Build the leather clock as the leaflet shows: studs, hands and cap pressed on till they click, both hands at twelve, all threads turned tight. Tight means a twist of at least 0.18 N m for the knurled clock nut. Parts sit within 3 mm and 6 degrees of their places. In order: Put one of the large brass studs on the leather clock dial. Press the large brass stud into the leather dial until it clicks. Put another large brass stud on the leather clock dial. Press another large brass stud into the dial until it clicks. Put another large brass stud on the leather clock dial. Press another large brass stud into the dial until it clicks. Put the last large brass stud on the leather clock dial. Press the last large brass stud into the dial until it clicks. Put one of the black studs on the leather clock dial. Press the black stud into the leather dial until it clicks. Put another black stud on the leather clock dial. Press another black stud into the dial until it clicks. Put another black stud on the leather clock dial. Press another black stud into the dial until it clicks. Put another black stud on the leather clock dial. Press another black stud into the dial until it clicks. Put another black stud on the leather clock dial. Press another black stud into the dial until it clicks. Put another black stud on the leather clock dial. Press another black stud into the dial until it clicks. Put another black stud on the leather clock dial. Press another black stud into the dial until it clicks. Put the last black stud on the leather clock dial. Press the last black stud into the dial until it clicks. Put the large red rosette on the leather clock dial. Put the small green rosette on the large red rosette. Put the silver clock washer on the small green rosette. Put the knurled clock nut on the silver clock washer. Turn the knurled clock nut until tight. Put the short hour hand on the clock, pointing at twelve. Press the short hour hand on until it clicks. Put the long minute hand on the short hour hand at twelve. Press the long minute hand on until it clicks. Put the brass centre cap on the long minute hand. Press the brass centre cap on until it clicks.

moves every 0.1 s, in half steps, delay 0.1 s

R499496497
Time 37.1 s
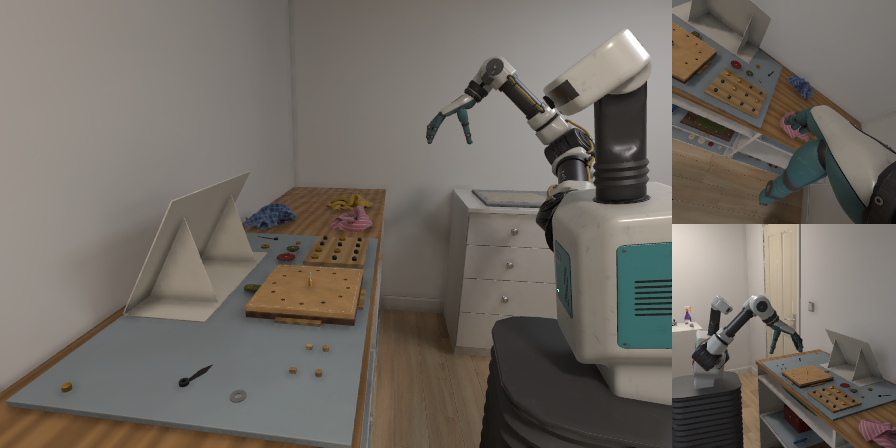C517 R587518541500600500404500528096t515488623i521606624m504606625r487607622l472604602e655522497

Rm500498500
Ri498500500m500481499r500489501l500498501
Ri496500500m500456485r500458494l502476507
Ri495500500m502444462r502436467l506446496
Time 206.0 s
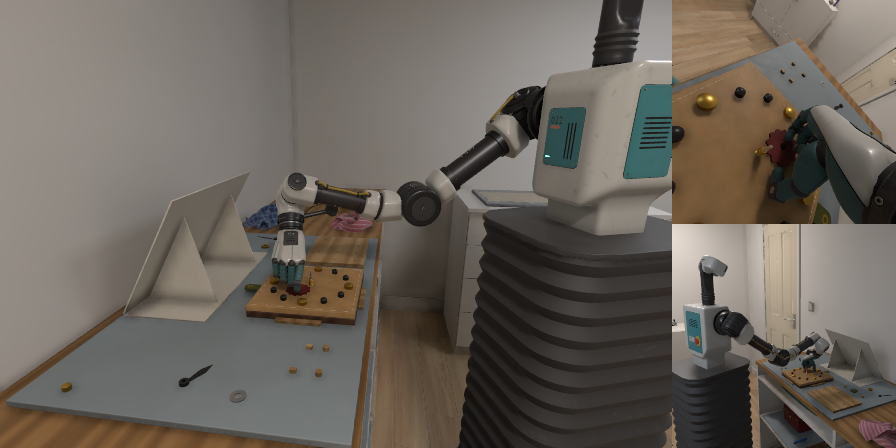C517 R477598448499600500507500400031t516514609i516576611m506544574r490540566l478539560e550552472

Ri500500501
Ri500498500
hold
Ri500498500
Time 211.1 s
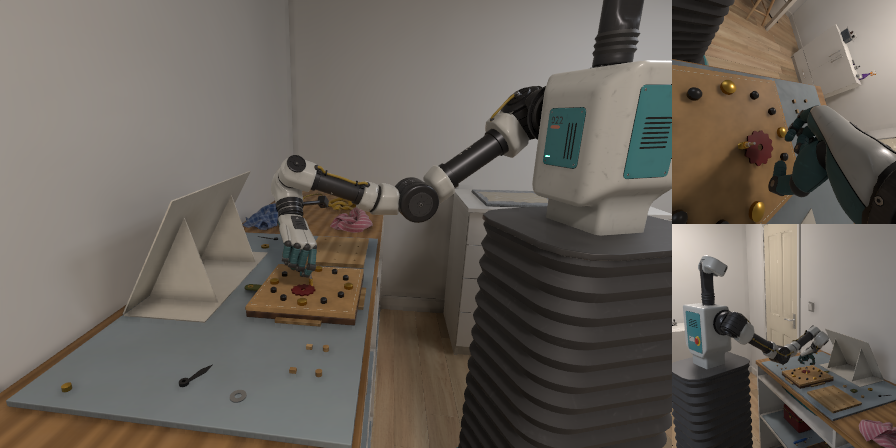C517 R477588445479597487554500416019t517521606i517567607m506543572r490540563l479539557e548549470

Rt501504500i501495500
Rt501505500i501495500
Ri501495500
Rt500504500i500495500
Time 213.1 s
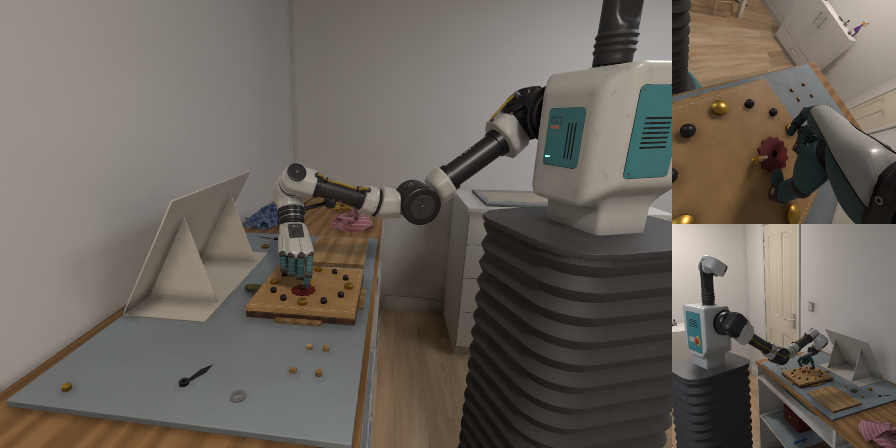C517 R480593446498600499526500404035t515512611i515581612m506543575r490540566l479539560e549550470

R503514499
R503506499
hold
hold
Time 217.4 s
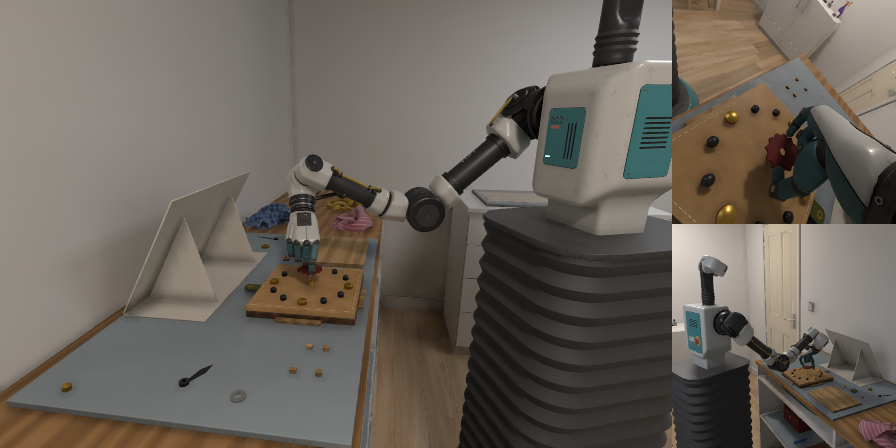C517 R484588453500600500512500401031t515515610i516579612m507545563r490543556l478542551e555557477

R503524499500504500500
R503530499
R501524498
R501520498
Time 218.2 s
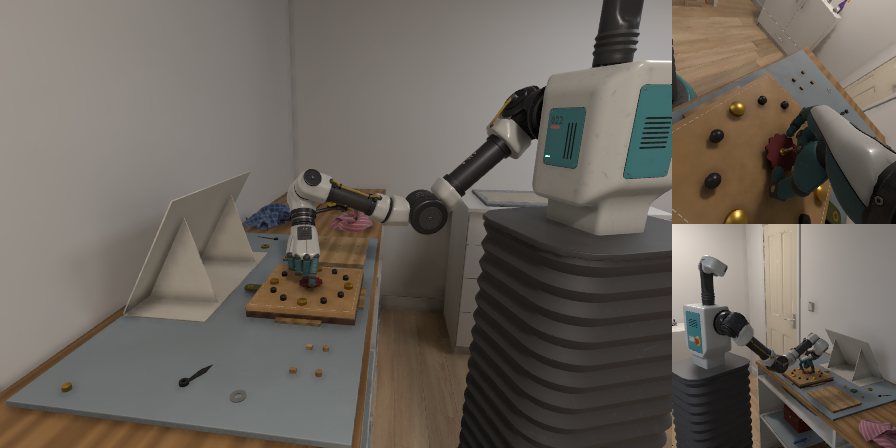C517 R484597453500600500510500401031t515515610i516579612m507545563r490543556l478542551e556558477

R501502498
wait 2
Rt500502499i500498499
Rt500501500i500500501
Rt500498504i500502504
Rt500497505i500504506
R503498499i500503505
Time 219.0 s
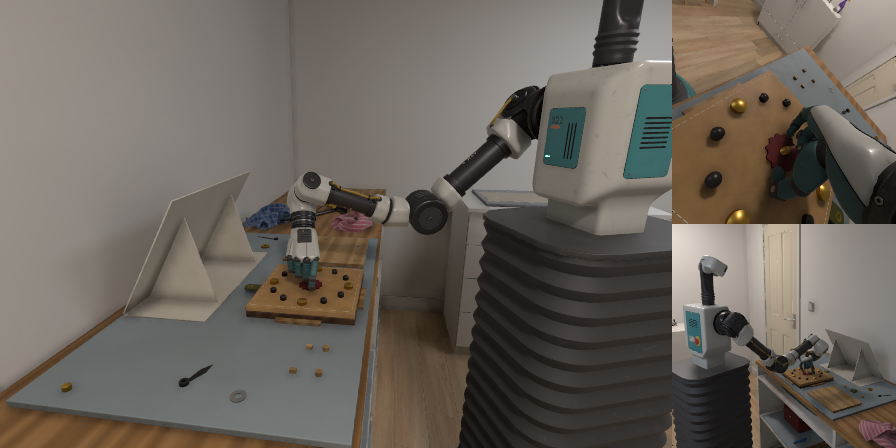C517 R484598453500600499510499401032t515515611i516579612m506545563r490543556l478542551e557558477

Rt499499502
Rt499498502i500503502
hold
Rt499498502i500504502
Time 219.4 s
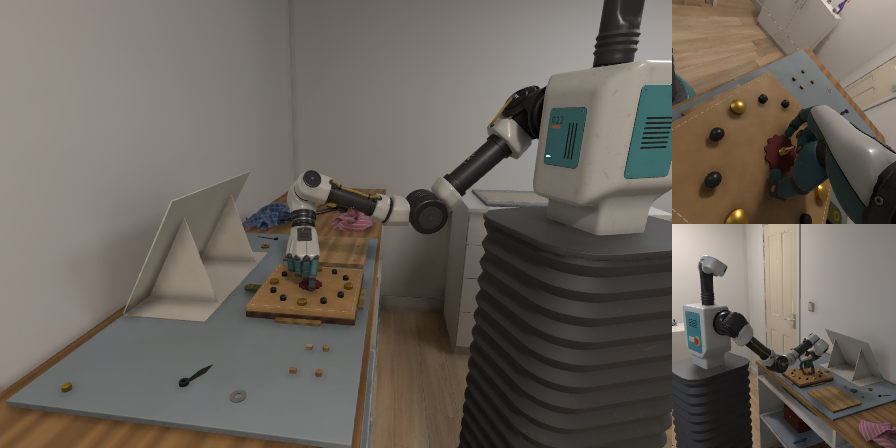C517 R484598453499600499510499401034t515513615i516580617m506545563r490543556l478542551e556558477

Rt500497502
Ri500504501
R503502499
R503498499i499504501
R503490499t500496500
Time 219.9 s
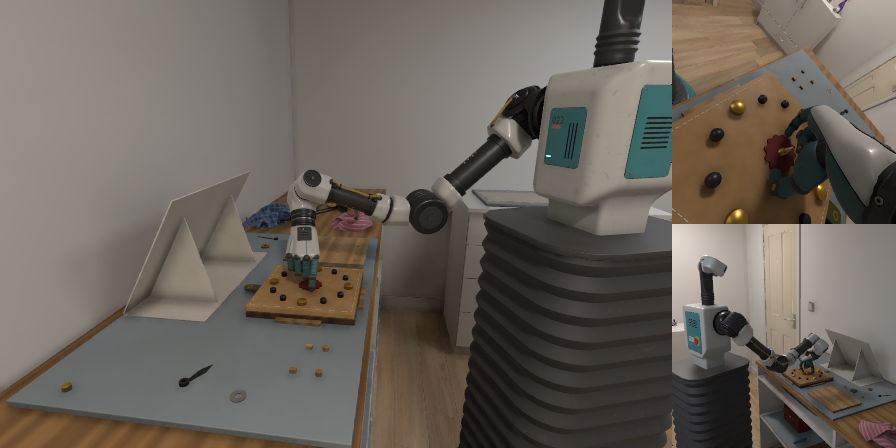C517 R484597453499600499510500401035t514513617i516582618m506545563r490543556l478542551e556558477

R503480499
R503468499i500500499m500499502r500499502l500499501
R504462498i500499499m500499506r500499504l500498504
R504460498m500498507l501497504
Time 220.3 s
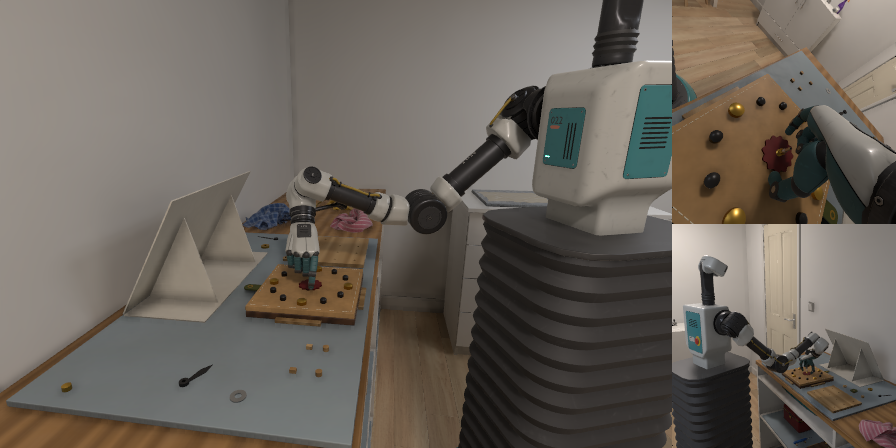C517 R484595453500600500510500401040t515510617i515585619m507544563r490542556l478542551e556558477

R500468507500504500500i500500499m500499507r500499506l501498505
R497480522500514500500m500500505l500500503
R491492542500524500500m500501504r500499505l500500503
R486496563500536500500t501499500
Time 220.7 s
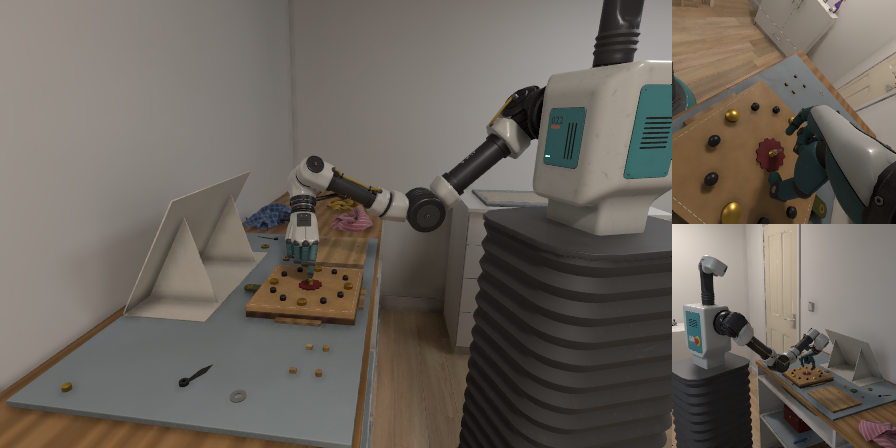C517 R484589454500600500509500400039t514510617i515584617m507543571r490541562l479539556e556557479

R482496577500544500500t501500498i500500499l500500502
R479496587500550500500
R478496594500554500500t500503497i500499499
R476496595500556500500t500504500i500495499m500500499r500500499l501500500
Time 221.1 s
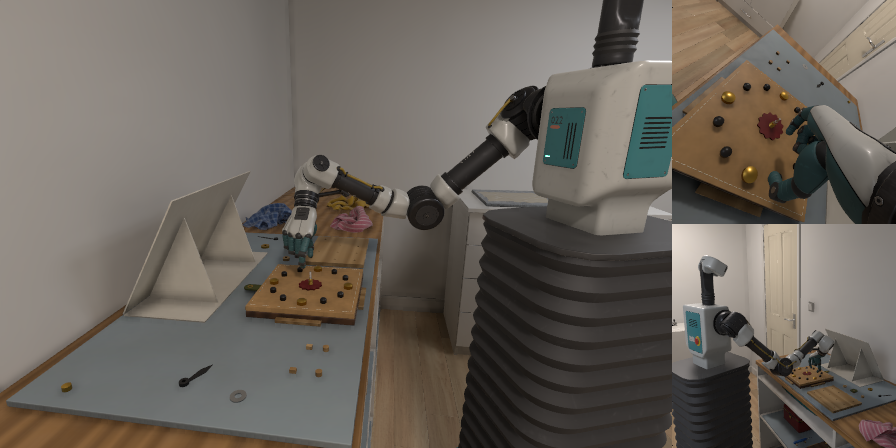C517 R480589469500600500479500402039t515510615i515584616m506544574r490540565l478539559e559559491

R478496594500556500500t500502498i500496494m500500501r500500501l501500501
R478496594502554501500t501503493i501496492
R478498594502554501500t500501499i500500501m499500500r499500500l500499500
R478496594502554501500t500501497i500499497r499500500
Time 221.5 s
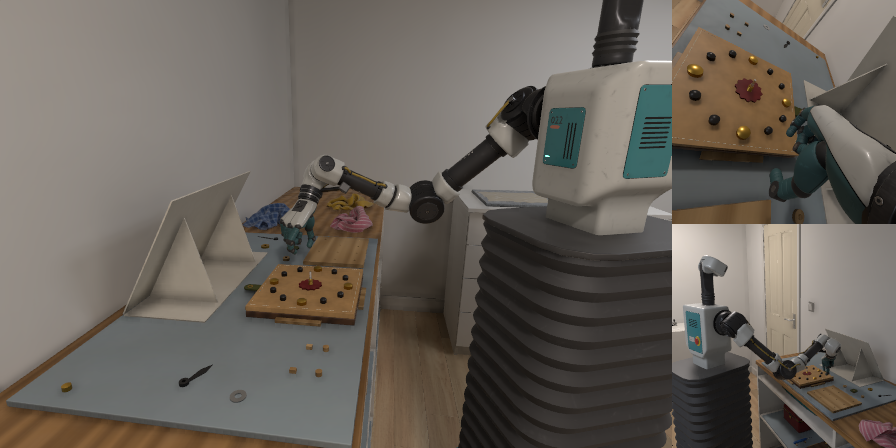C517 R475589488500600500444500417033t515513612i515579611m506543574r490540566l479539560e563558504

R478496596500556500500t499501501i500498499m500500499
R476496595500556500500t500504499i501495496m500500498r500500498l500501498
R478496594502554501500t500499500i500501500m500500501r501500500l500501500
R478498594502554501500t500502499i500499500m500500499r500500499
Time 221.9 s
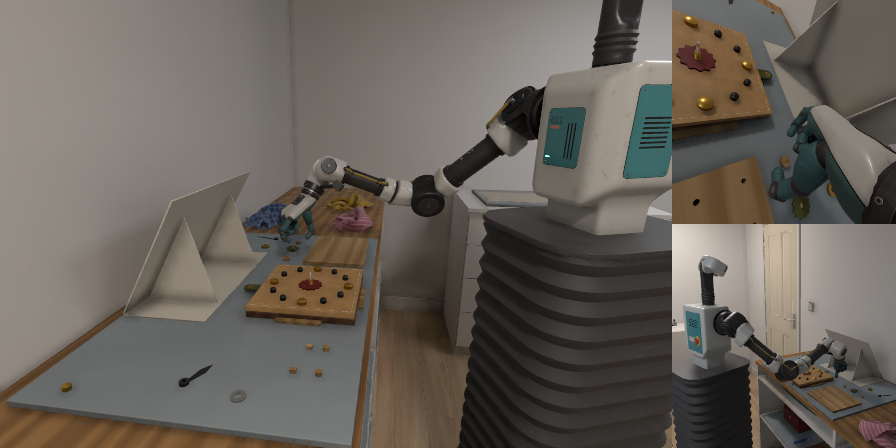C517 R470589508500600499417500444030t515515610i516577609m506544573r490540566l478539559e566555513

R479498592502554501500t500498500i500502500m500500501r500500501
R479498585502550501500t500502500i500498499m500500499r500500499l501500500
R483508568502540501500t501504500i501496499m500500497r500500497l501500497
R490530544502526501500i500495498
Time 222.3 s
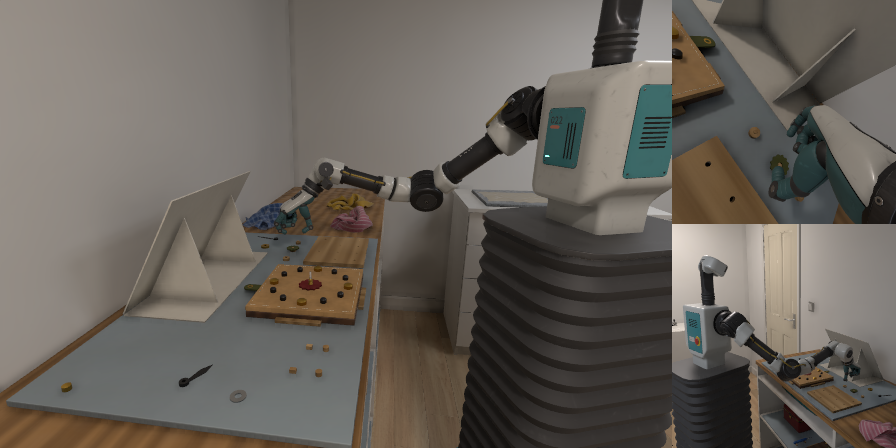C517 R466589524500600499404500472030t515515610i516577609m506544573r490540565l478540559e566552517

R497546522502514501500t501499497i500503499m500500502r500500502l500500501
R500548507t500497497r500500502l500500502
R503538499r500500502
R502524497500500500500r500500501l500500501
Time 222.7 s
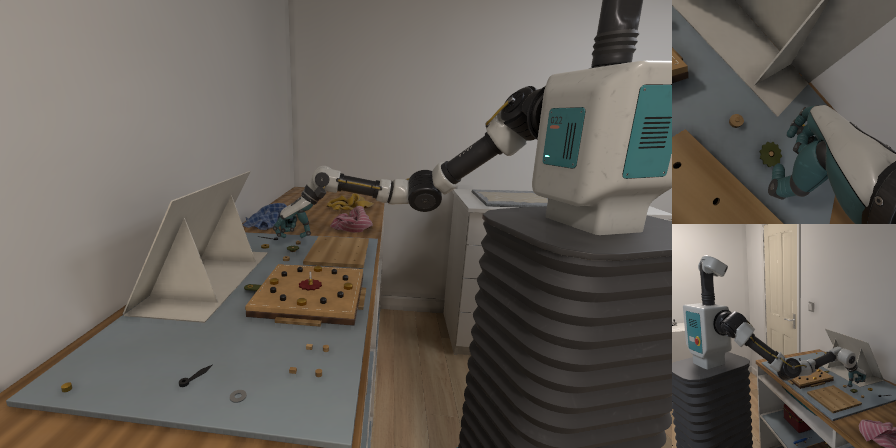C517 R464596532500600500401500489026t516518609i516575607m506543572r490540564l479539558e565553515

R504512498
hold
hold
hold
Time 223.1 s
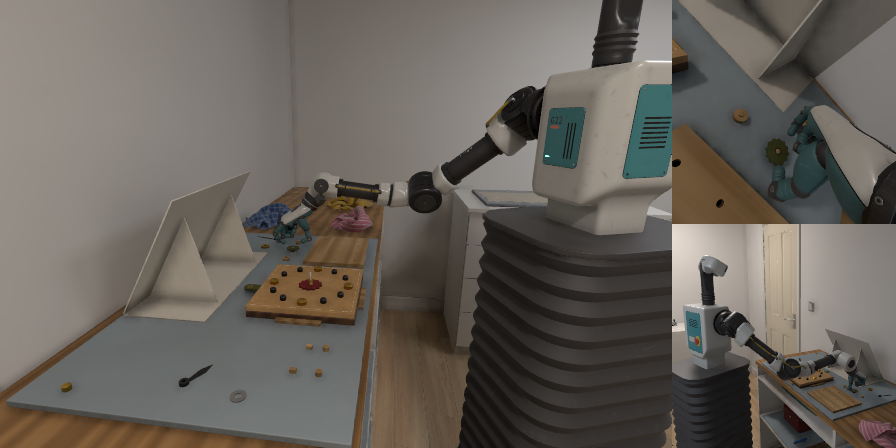C517 R464601532500600500401500489030t516516607i516579607m506544574r490540566l479539559e565553514

R501504496
R499514494500498500500t500504499i500495500
R499518494t501504499
R501516498t501505499
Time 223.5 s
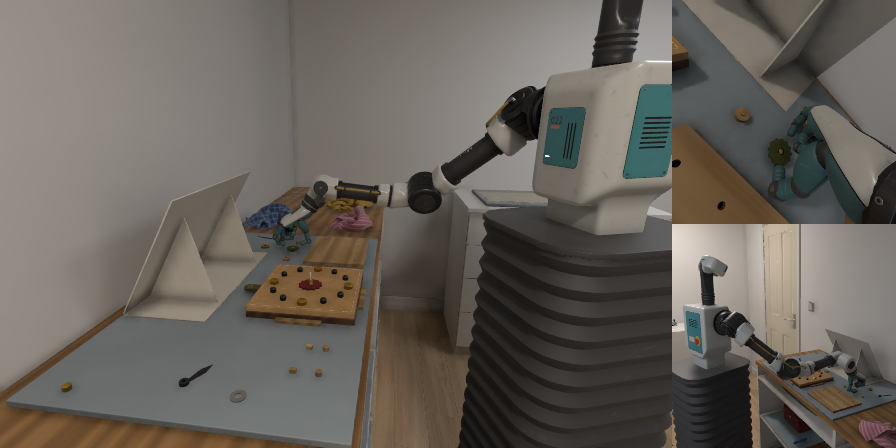C517 R464603532500600500401500488027t516517607i516576607m506544574r490540566l479539559e564553513

Rt501504500i501495500
Ri500495500
Rt500501500i501495500
Rt499500499i500499499
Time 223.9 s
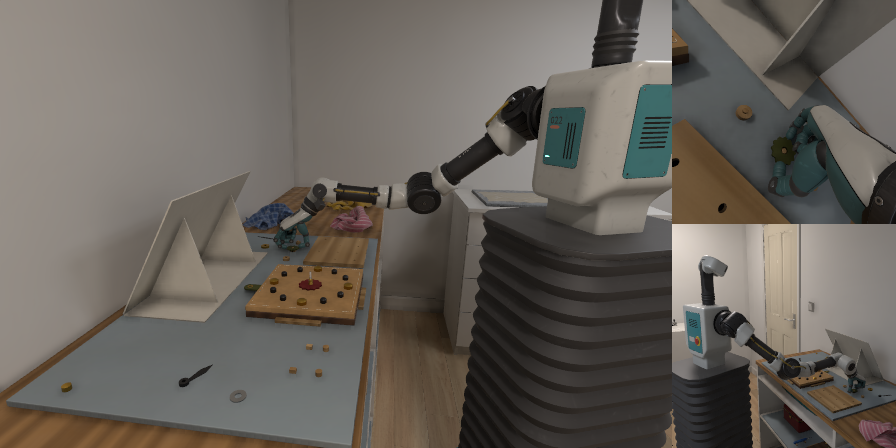C517 R463605532500600499401500488022t517521607i517572608m506544574r490540566l479539559e564553512

Rt500502499i501498499m500500497r500501498l500500498
Rt500503499r500500497
Rt501505499i501496499m500500497l501500497
Ri500495499m500500497r500500497
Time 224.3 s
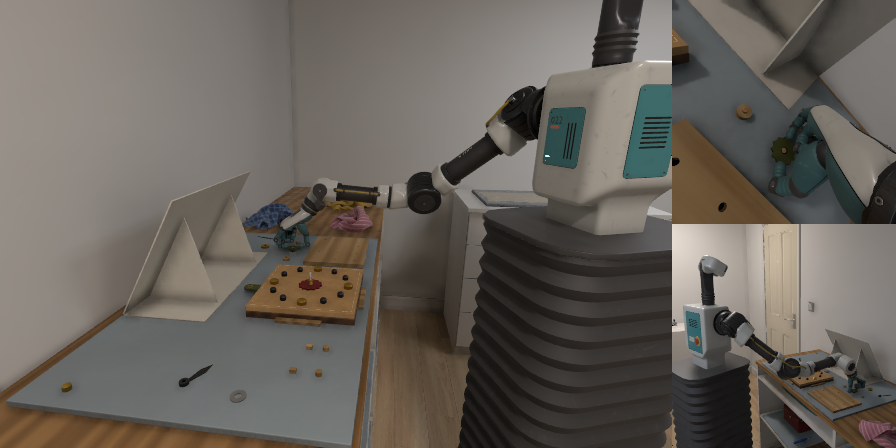C517 R464605532500600500401500488021t517521606i517572607m506544572r490540564l478539558e564553513

Rt500505499i500494499m501500497r500500497l501501498
Rt500506498i500493498m501500497l500500498
Ri501493498m500500497r500500497l500500498
Rm500500497l500500498
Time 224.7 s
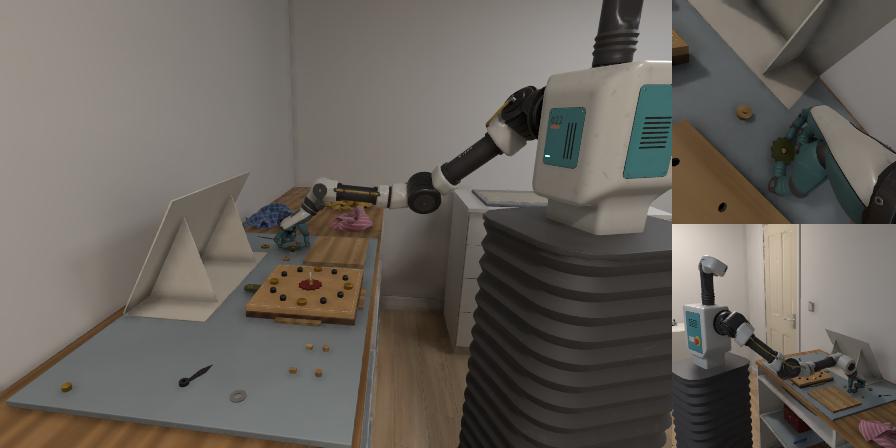C517 R464605532500600500401500488021t517521607i517572608m507544568r490540561l479540555e564553513

hold
R502496497m500500497r500501498l500501498
R502490497
R502484497
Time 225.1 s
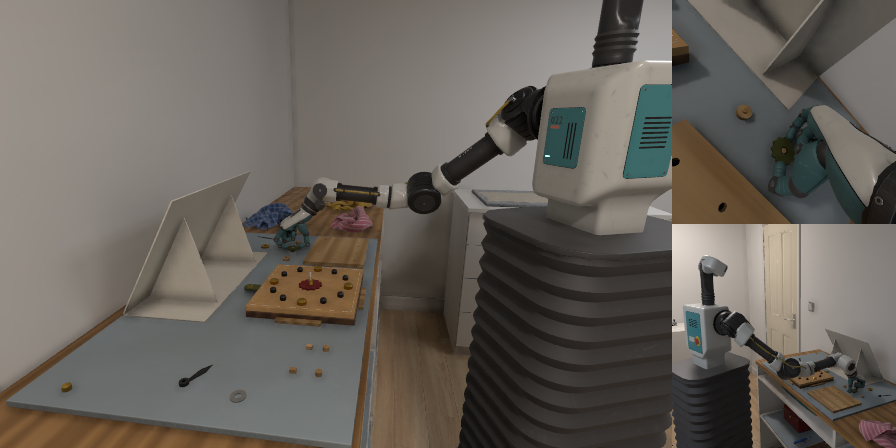C517 R464605532500600500401500488021t517521607i517572608m506544565r490541558l478540553e564553513

R503478499m500501498r499501499l500501499
R509474494
R523470484500498500500
R541464468500496500500r500501499
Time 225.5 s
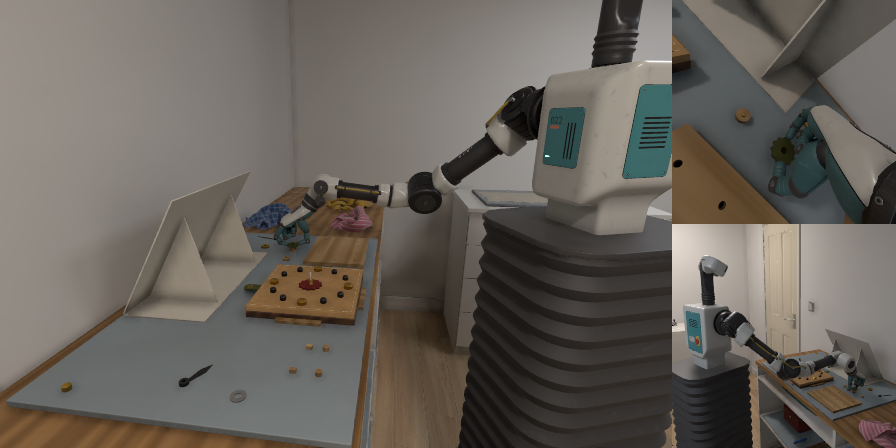C517 R464602532500600500401500488022t517521606i517572608m506545563r490541557l478541552e565553514

R564456452500494500500
R582450437500492500500
R593446428500490500500
R596452423500488500500
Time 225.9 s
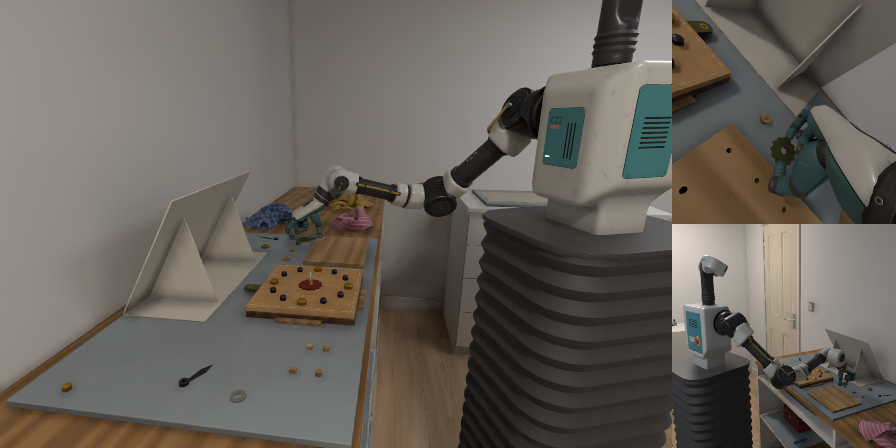C517 R474595524500600500401500485022t517521606i517572608m506545562r490542556l478542551e577558521

R598464419498488499500
R599478418498488499500
R597490421498490499500
R586496430498490499500
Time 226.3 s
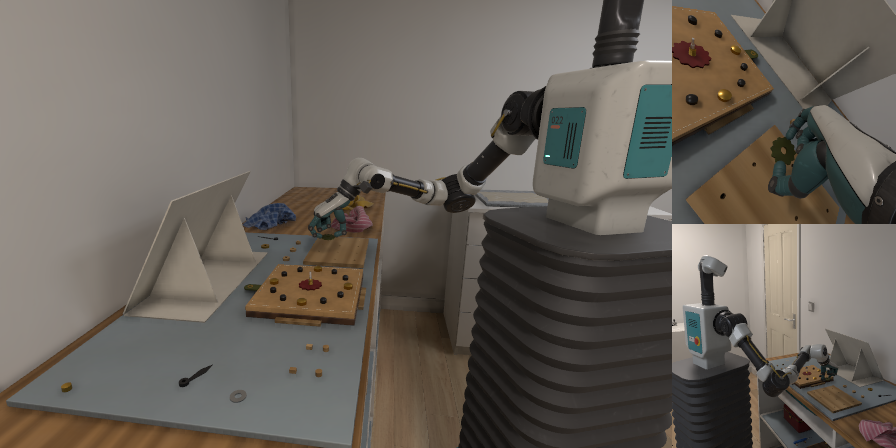C517 R496587506499600501403499476022t517521606i517572608m506545562r490542556l478542551e593557530

R570498443498492499500
R551498457498494499500
R536498469
R521498480
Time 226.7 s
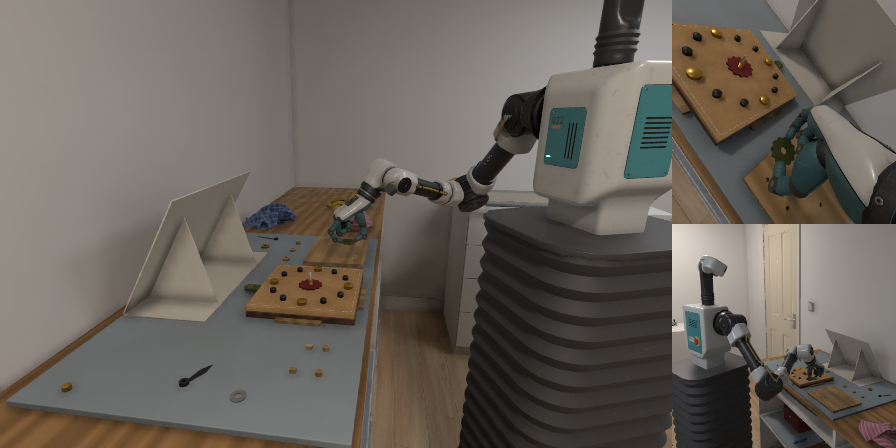C517 R509587496499600500404499472022t517521606i517572608m506545562r490542556l478542551e604558533

hold
R501498496501498498500
hold
R499498497
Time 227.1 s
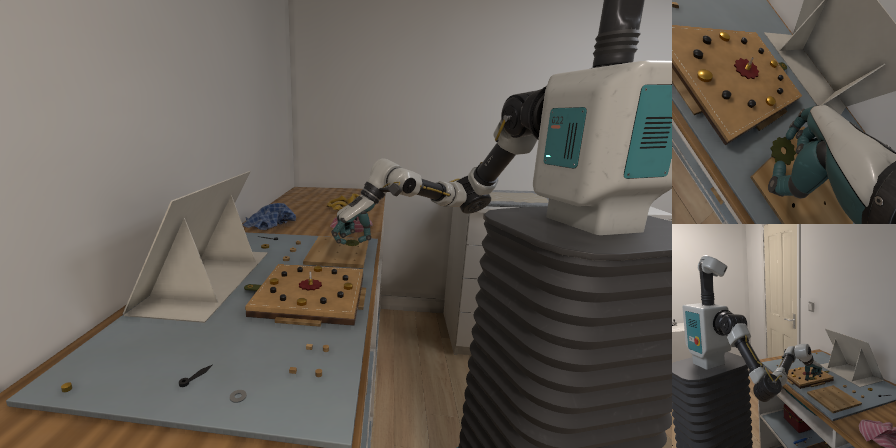C517 R510587495500600500404500471022t517521606i517572608m506545562r490542556l478542551e605558532

hold
hold
R499498497
R498500496
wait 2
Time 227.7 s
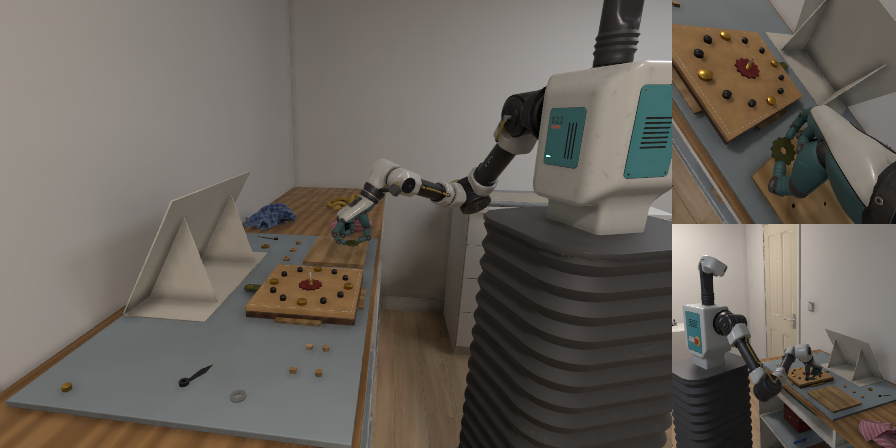C517 R510588495500600500404500471022t517521606i517572608m506545562r490542556l478542551e605559532

hold
B500500501
B502499509
B505497525
B508495542
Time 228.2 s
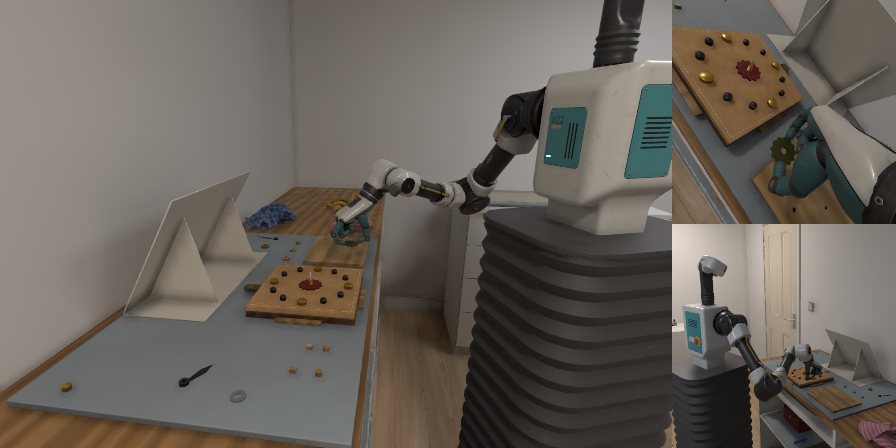C517 R509587493500600500405500469022t517521606i517572608m506545562r490542556l478542551e604559531

B511493555
B513492564
B514492567
B513493564
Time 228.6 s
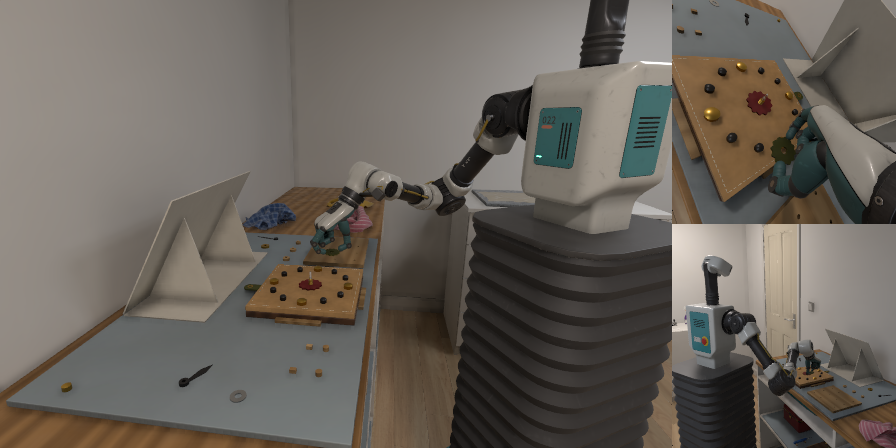C517 R494588474500600500411500454022t517521606i517572608m506545562r490542556l478542551e584559528

B512494557
B509495544
B505497527
hold
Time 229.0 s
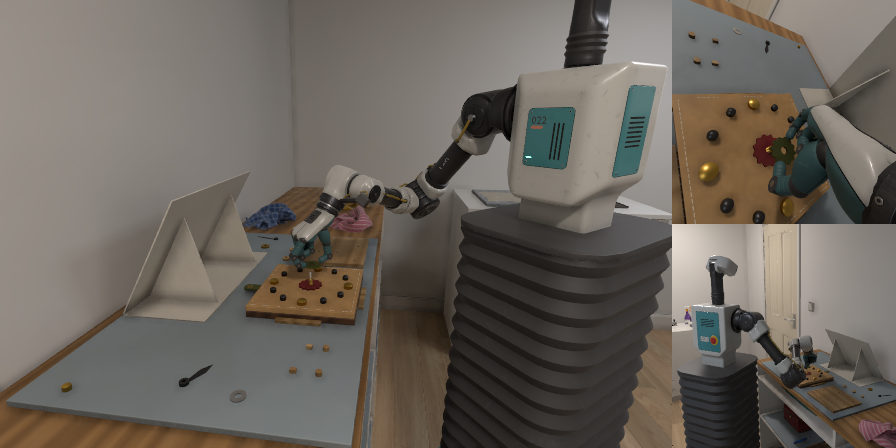C517 R484588454500600500420500441022t517521606i517572608m506545562r490542556l478542551e563560521

hold
hold
hold
hold
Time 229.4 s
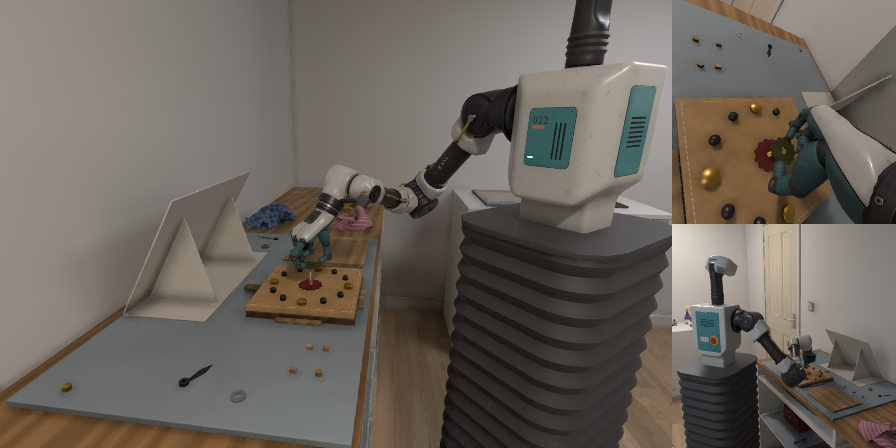C517 R485587454500600500420500440022t517521606i517572608m506545562r490542556l478542551e561559521

R494502498
R494504498
R496506499
R498508499
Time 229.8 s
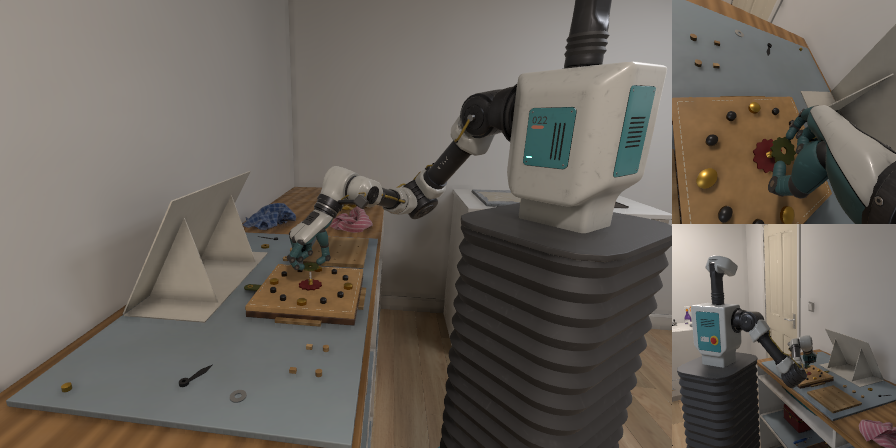C517 R484588454500600500420500440022t517521606i517572608m506545562r490542556l478542551e561560520

R501506498
hold
hold
hold
R501506496500504500500
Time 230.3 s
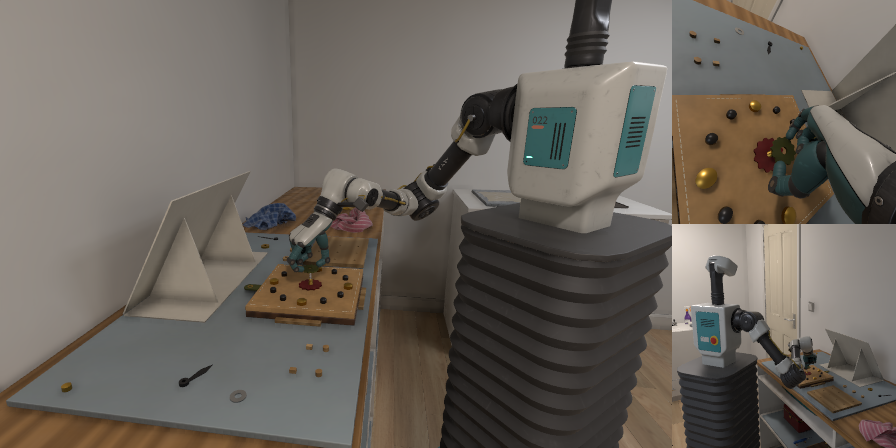C517 R484590454500600500420500440022t517521606i517572608m506545562r490542556l478542551e562560519

R502518494500508500500
R503526492
R503526495
R501522498
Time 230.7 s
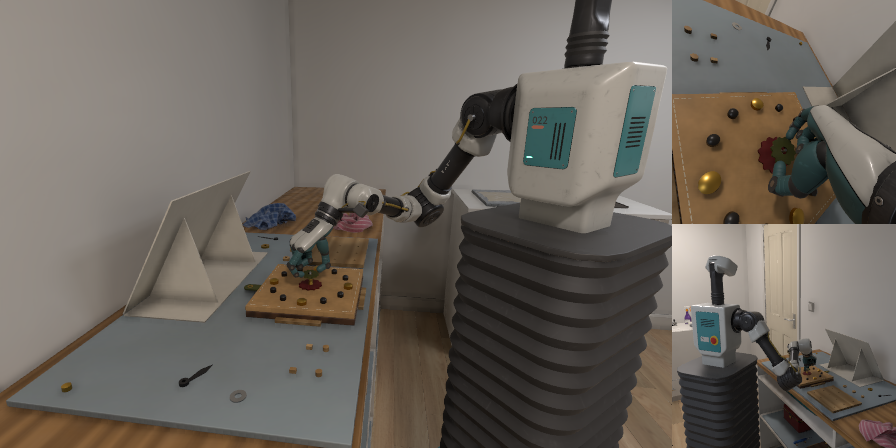C517 R484594453500600500418500443022t517521606i517572608m506545562r490542556l478542551e564564516

R500518500
R501516498
R501516498
hold
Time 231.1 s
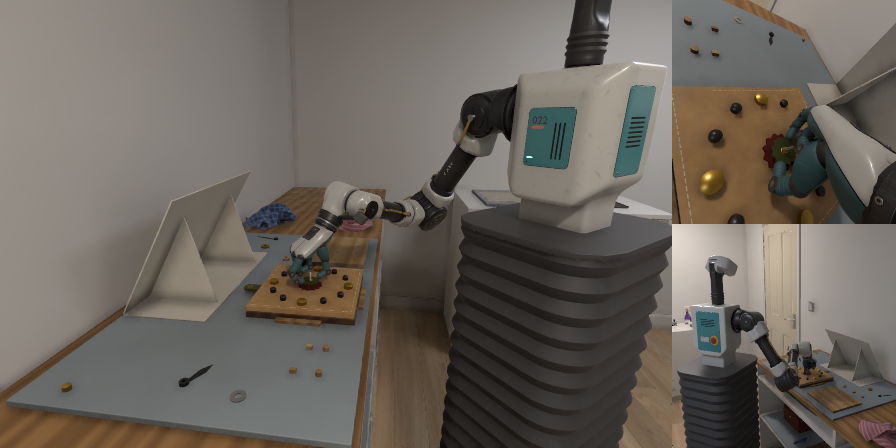C517 R484597453500600500418500443022t517521606i517572608m506545562r490542556l478542551e566566513

hold
hold
Rt500505499i501494498
Rt500502500i500498500
Rt500499500i500501500
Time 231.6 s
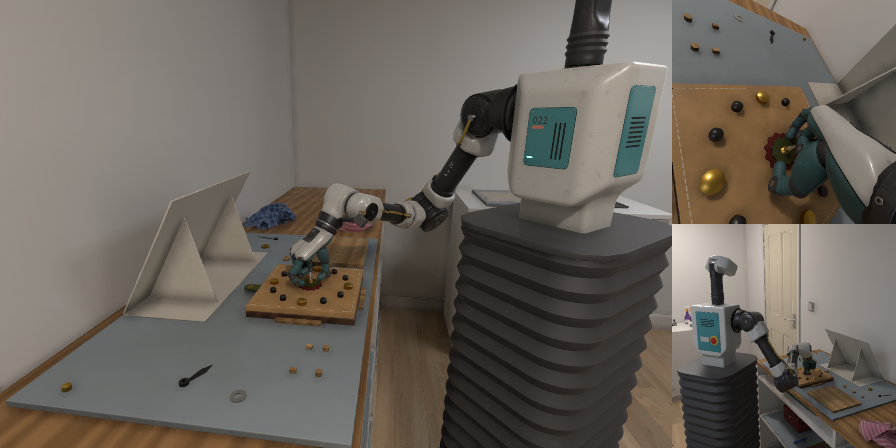C517 R484599453500600500418500443022t517521607i517572608m506545562r490542556l478542551e567567513

Rt499497500i500504500
Rt499495500i499506499
Rt499495501i499506500m500499505r500500503l500499501
Rt500497500m500499506r500499504l501497503
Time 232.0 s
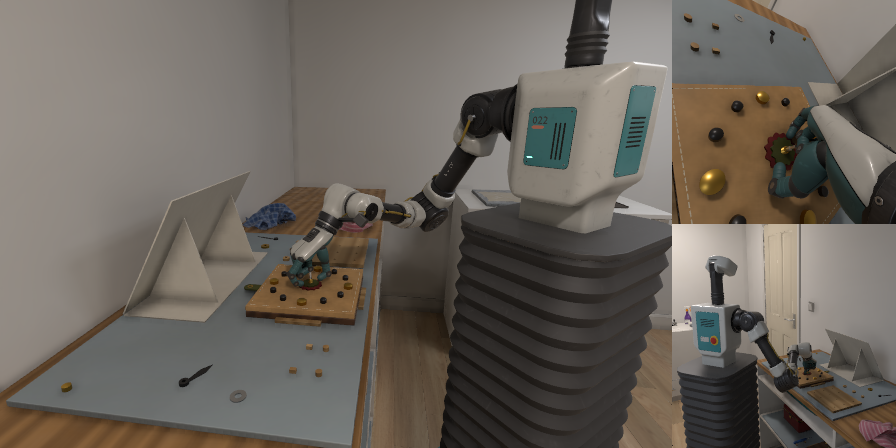C517 R484599453500600500418500443026t516519607i516575608m506545562r490542556l478542551e567567513

Rm500501507r500498507l500499504
Rm500500506l500499503
Rm500500505r500500504l500500502
Rm500499504r500500502l501500502
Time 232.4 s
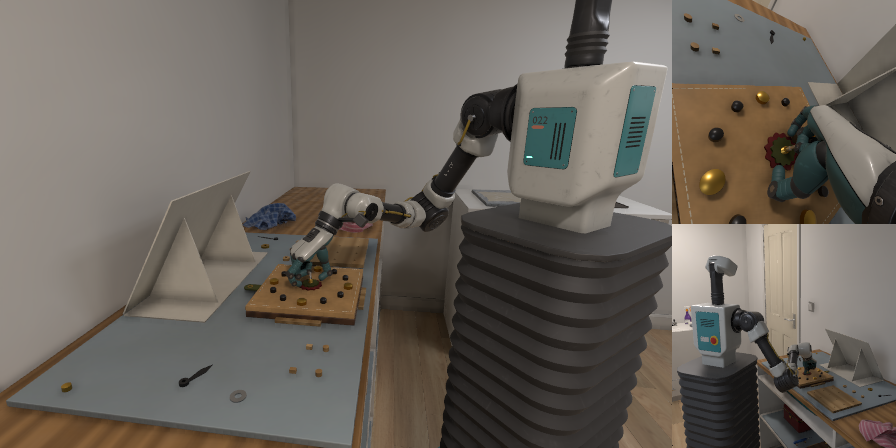C517 R484599453500600500418500443030t516516607i516579608m506545570r490540563l478540555e567567513

R501496498r500500502
R501492498l500500502
R502482497l500500502
R502472497r500500501
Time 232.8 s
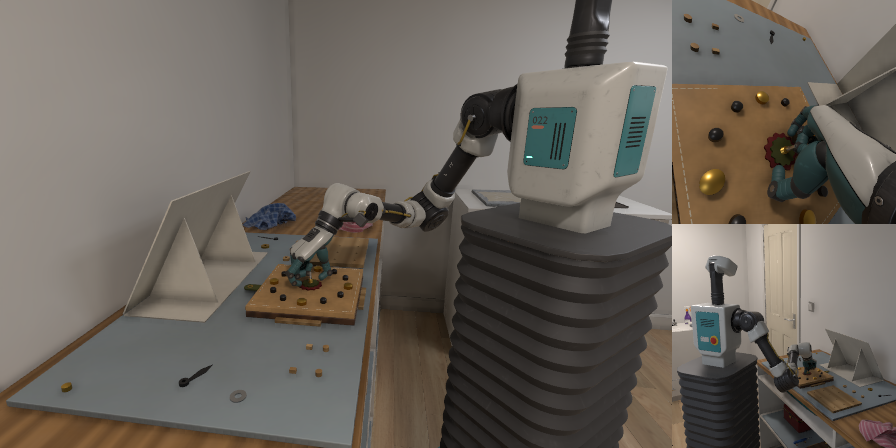C517 R484598453500600500418500443030t516516607i516579608m506544574r490540565l479540557e567567513

R499460497
R499454494l500500501
R494464477
R490478454500496500500
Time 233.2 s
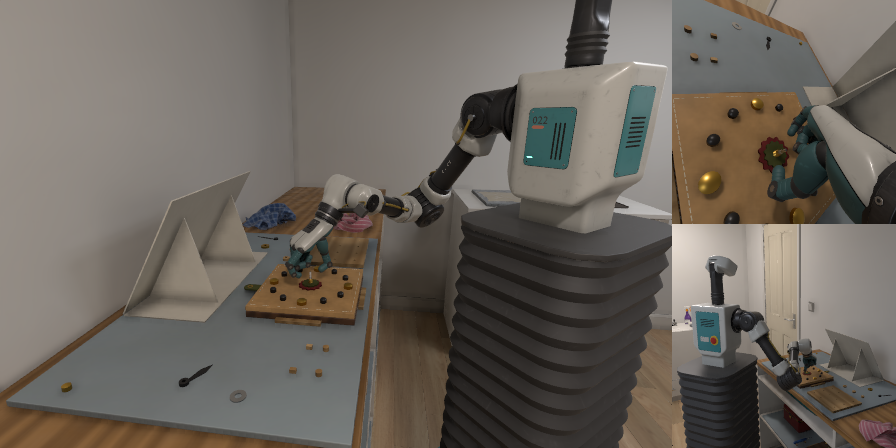C517 R484592453500600500418500443030t516516607i516579608m506544574r490540566l478540559e564564516

R480490423500494500500
R472494399502490501500t500502500i500497500
R469498378500488500500i500498500
R466498368500486500500
